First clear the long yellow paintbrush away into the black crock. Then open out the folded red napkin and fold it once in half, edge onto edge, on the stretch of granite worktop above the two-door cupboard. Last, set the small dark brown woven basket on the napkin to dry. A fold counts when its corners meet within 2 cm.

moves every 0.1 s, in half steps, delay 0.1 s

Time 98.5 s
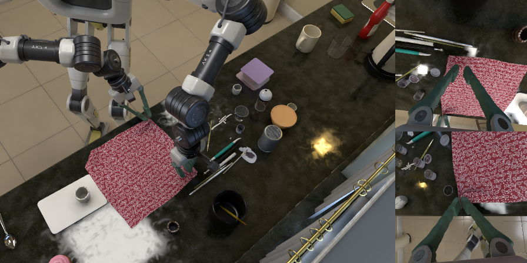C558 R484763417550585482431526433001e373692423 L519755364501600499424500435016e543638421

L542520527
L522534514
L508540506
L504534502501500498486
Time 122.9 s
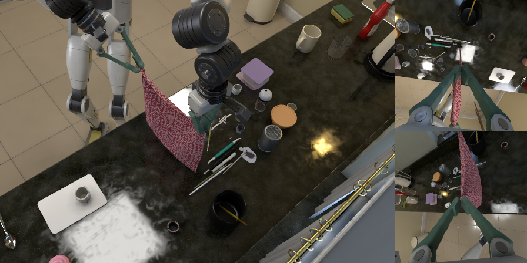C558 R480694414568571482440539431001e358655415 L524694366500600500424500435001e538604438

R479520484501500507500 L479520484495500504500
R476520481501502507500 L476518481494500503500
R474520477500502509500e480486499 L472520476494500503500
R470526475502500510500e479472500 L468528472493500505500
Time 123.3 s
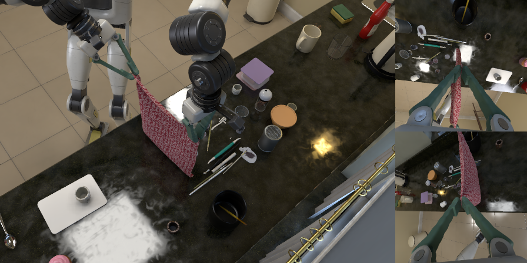C558 R476698411564574482438537431001e356656414 L520698362498600497424496435001e539607436

R466534471501500512500e478484499 L466534471493500505500
R463544467502500513500e485500499 L462544469492500507500
R460552465502502513500 L460554465492500507500
R454562462501502514500 L455562461490500506500
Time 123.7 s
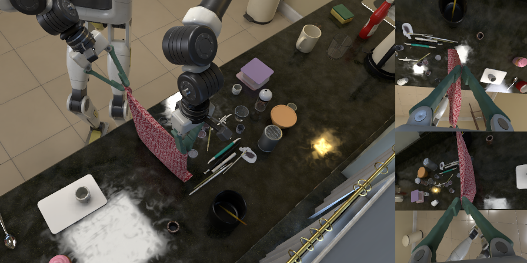C558 R469706405558579482435533432001e352653414 L512706356494599492424490436001e539612432

R452570459501502514500 L452568459489500508500
R450574458501500516500 L448572457488500510500
R450574458502500517500 L449574455486500509500
R448576457502502517500 L447576454487500507500
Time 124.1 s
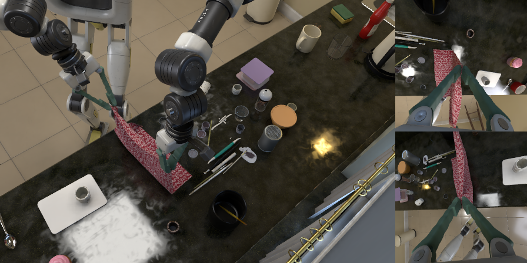C558 R458720396549585483431526433001e348658414 L502720347489598485425482436001e538621426

R448578457502502517500 L447578454489500508500e489560465
R446578456501502516500 L445578455488500510500e495574466
R448578457501502516500 L449578455486500509500e494572469
R451574456501502516500 L452574454486500509500e486564470
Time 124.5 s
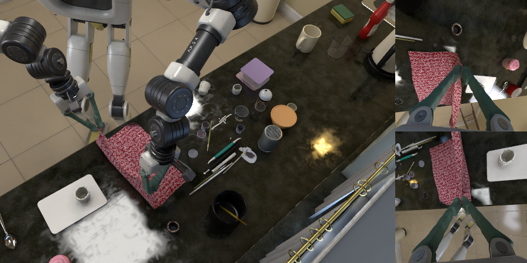C558 R447737387538591484428519434001e347663414 L490737338484596478426473438001e534633418

R452574459501502516500 L452574459489500508500e477564470
R454568462501500516500 L452568459489500508500e477564474
R459566467501500514500 L456566463489500508500e488578480
R464552470501502512500 L463554467490500506500e497584489
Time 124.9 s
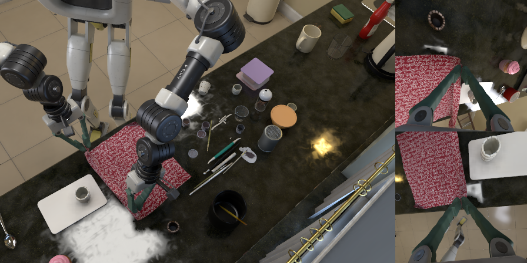C558 R437753378527595485426511434001e349667414 L480753328478593470428464440001e529647411

R473542474500502509500 L471542473491500504500e499582493
R480532483499500506500 L480534483494500503500e499568497
R486520488499500506500 L488520489e500548500
R492506494 L493506492e501524503
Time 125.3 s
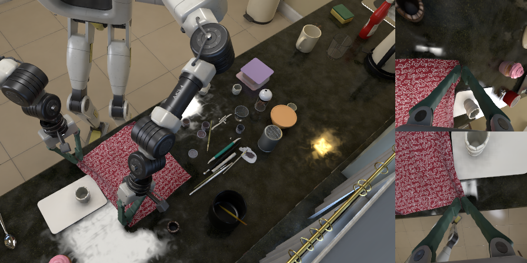C558 R430763372521597486425507435001e351671414 L473763323475591466429459443001e528664409

L497506501497500501500
hold
hold
hold
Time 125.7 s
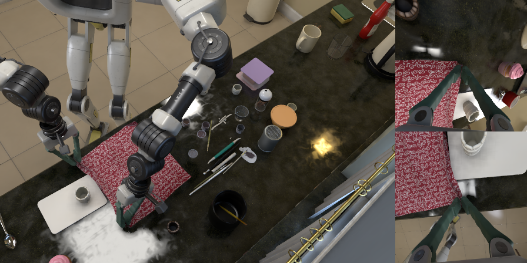C558 R429764371519597485424505435001e352671414 L472764322475590464430457443001e529667409

hold
hold
hold
hold
hold
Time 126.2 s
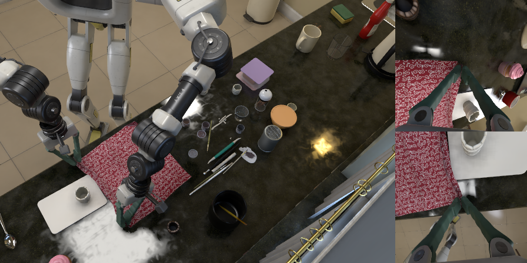C558 R430764371519597485424505435001e352671414 L472764322475590464430457443001e529667409

R502492501 L504492502503500499500
R504480505499500497500 L506482506504500497500e498476499
R509466509497500496500 L511466510504500497500e504458502
R511454513497500496500 L515454515505500496500e505456503
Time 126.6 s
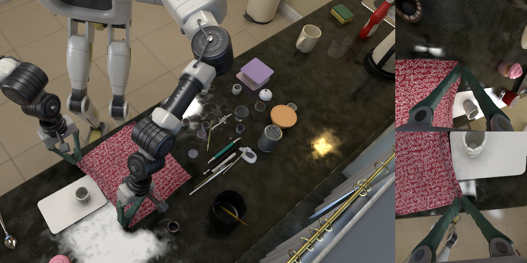C558 R430761372520597485424505435001e351670414 L473761323476591465429459443001e529665409

R518442517497500496500 L524442519507500495500e509456505
R525438522497500496500 L529438527510500494500e513456509
R532440528497500494500 L538440531513500493500
R539442534495500493500 L541444538514500491500
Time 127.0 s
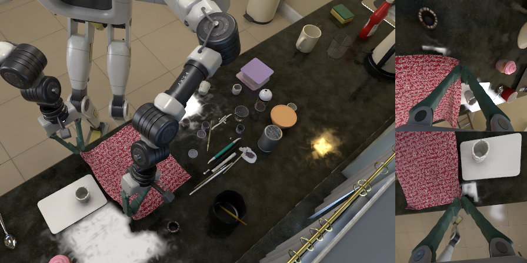C558 R435749376523596482425506435001e350664414 L479749327479593470428465440001e531655411

R543452539496500491500 L550452542515500492500
R548460541496500491500 L553460546515500492500
R551472545496500491500 L556472548515500492500
R553484546496498491500 L557484550515500492500
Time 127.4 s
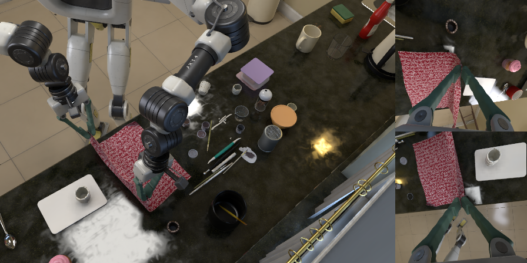C558 R444739385529593479425509434001e351660414 L489739337485597480426475437001e535646414

R553498546496498491500 L557498550513500493500
R553510546495500493500 L556510548510502494500e534504520
R554520547495500493500 L554522547509502496500
R552528543497500494500 L554528547509500496500
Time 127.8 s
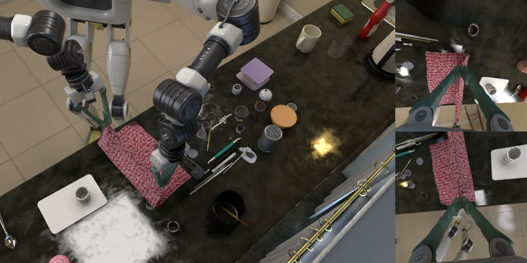C558 R455739395535590475426511434001e356662414 L502739347489599488425484436001e542644419

R545530539496500495500 L547530543507500495500
R537526533497500496500 L538528536506500497500
R525520525497500496500 L527522526
R517514516e512522504 L518514517504500497500
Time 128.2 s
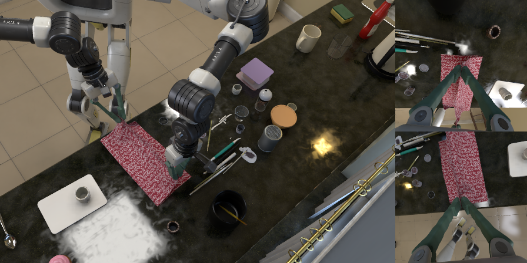C558 R465745403538589474426512433001e363667415 L511745356491599493425488435001e549646423

L508506506
L502502501
R498500499
hold
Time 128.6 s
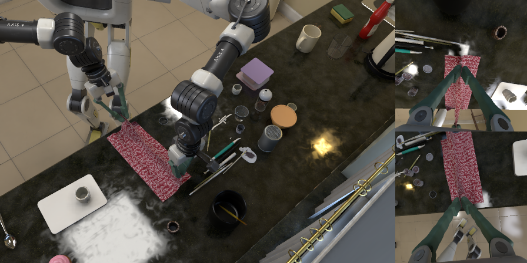C558 R466746404538588473426512433001e365670416 L513747357492599494424490435001e550647424

hold
hold
hold
hold
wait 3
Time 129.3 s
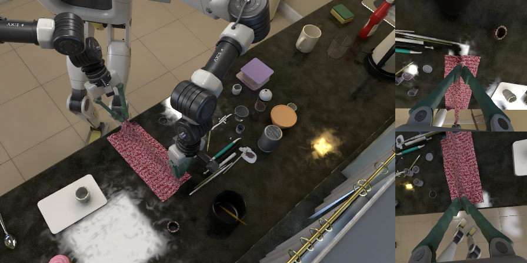C558 R466746404538588473426512433001e365670416 L513747357492599494424490435001e550647424

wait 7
R494492494 L494492494
R488482489 L486482488498500499500
R478468482 L475468480497500501500
R470458475 L467458473496500503500
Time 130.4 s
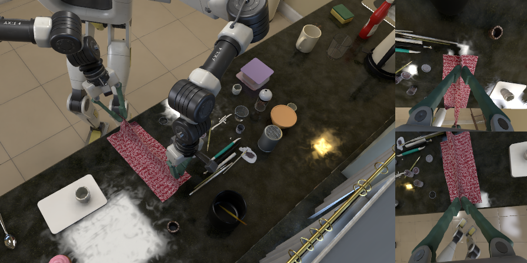C558 R464743402538588473426511433001e363668416 L511744356492599493424490436001e549646423

R464448470502500501500e467444494 L459450467493500505500
R460446465503500504500e468432497 L456450463492500507500
R458450464504500505500e467448498 L456456463490500511500
R455464461e462470498 L455468461490500511500
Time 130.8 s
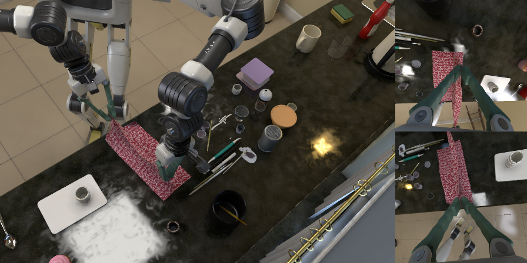C558 R456732396537589474426511433001e356658414 L502734348488599488425483436001e544641421

R452492459503500504500 L455494461491500509500
R452518459503500504500 L455514461494500508500
R457538461503500506500 L464530470494500506500
R466544471503500506500 L475536478
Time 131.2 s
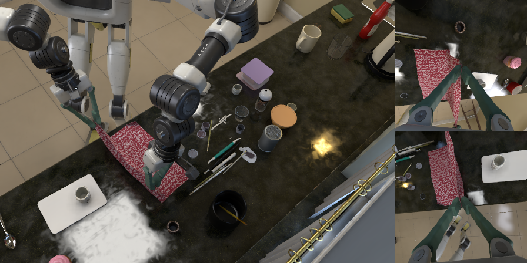C558 R446732387535591476426511434001e349656414 L492733340482597483426475437001e540642418

R484540487502500505500 L491530491
R503530504 L506522506501500498500
R522518518 L525512522505500496500
R536510530 L539508534506500494500
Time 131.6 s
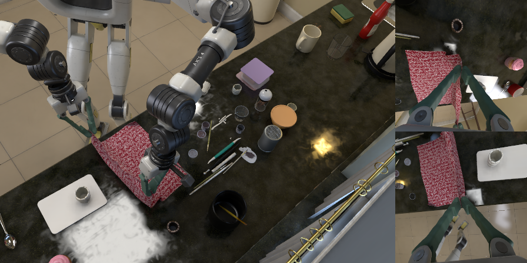C558 R444740385532592477426510434001e348660414 L491739339482597482426475437001e538645416

R544510537 L546508538506500492500
R547516540499500497500 L548516541509500491500
R547530540498500495500 L548528541512500490500
R546540538497500494500 L546540538510500489500
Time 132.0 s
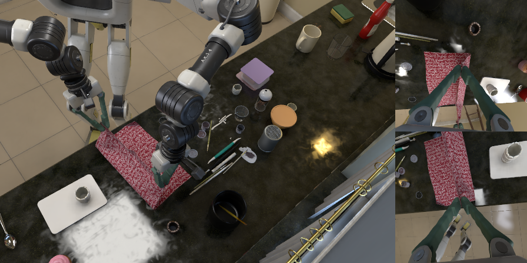C558 R453743393533591477426510434001e355662414 L501742348488598488425483436001e543644419

R542544536496500495500 L544548537509500491500
R539544534497500496500e530546507 L540548535508500493500
R536542530499500497500e528558510 L536544530506500494500
R530538525e526560511 L528538524505500496500e514522507
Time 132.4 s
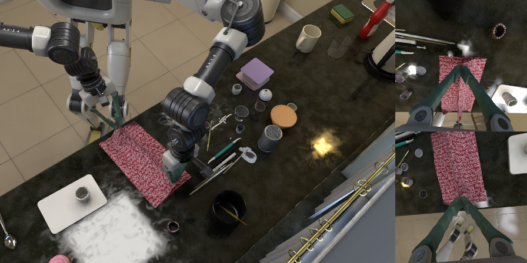C558 R462752401536590475426511433001e362670415 L510752356494600494424491435001e546647421

R520526517e519546510 L518526517
R512518511e511534508 L513520514
R507506504
R501504503
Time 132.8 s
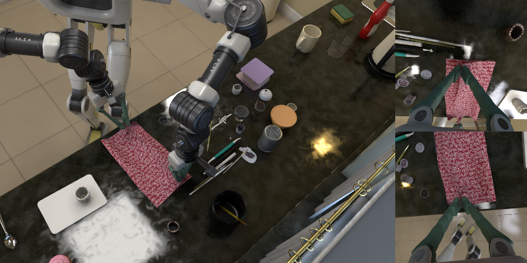C558 R466757404536590475426511434001e366680417 L514757359495600495424493435001e548650422

L500500500
hold
hold
hold
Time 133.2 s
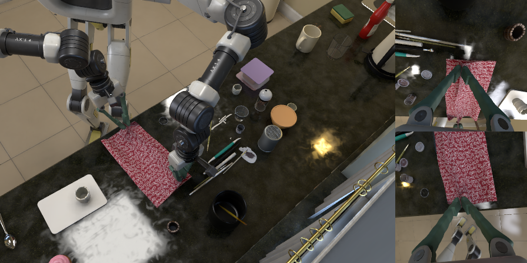C558 R466758404536590475426511434001e366681418 L514757359495600496424493435001e549650422

hold
hold
hold
hold
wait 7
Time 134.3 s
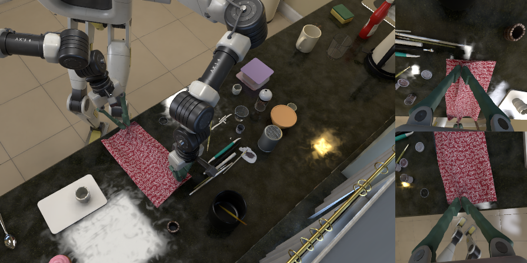C558 R466758404536590475426511434001e366680418 L514757359495600496424493435001e549650422

hold
hold
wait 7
R503506504 L504506502
R506514506 L508514506
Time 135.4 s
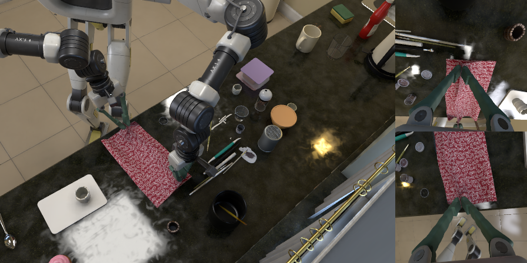C558 R466758404536590475426511434001e366680418 L514757359495600495424493435001e549650422

R511520510498500499500 L514522512501500498500
R513522514497500496500 L516526513502500496500
R517518518497500496500 L515526515502500496500
R517514520497500496500 L513522514504500497500
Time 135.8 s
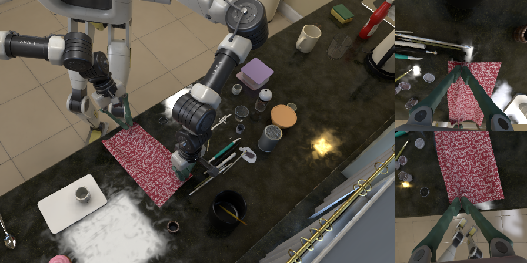C558 R469762407537589474426511433001e368683419 L517762361496600496424495435001e550652423

R517506518497500496500 L511514510
R515504515 L508510506501500498500
R511502510499500497500 L506506506
R506502506
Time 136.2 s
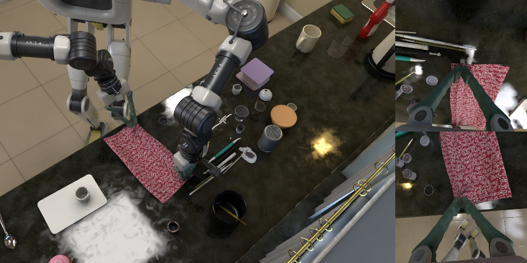C558 R472763410539588473426512433001e370685420 L519765363498600498424497435001e550653423

R503500504
hold
R500500500
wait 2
R504500502500500500513 L504500502500500500514
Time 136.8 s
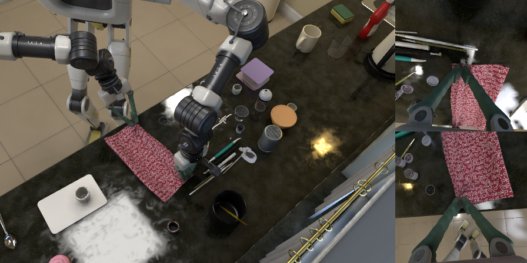C558 R473763411540588473427512433001e370686420 L519765364498600498424497435001e550653423

R504498505e504516505 L506500506
R504498505e503530508
Re500534509
Re499532511
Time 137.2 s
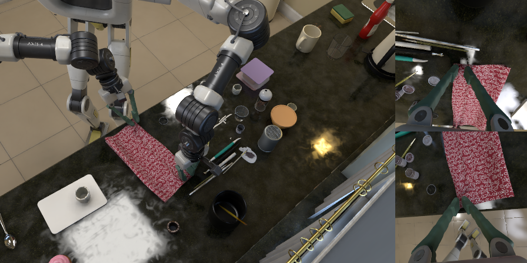C558 R473763412540588473427513433010e371689421 L520765364498600498424497435015e551654424

R500502500498500499505e501530512 L500500500500500500505
R505500503e505518507 L505500503
R510500507 L511500510
R516498513 L516500513e509486509
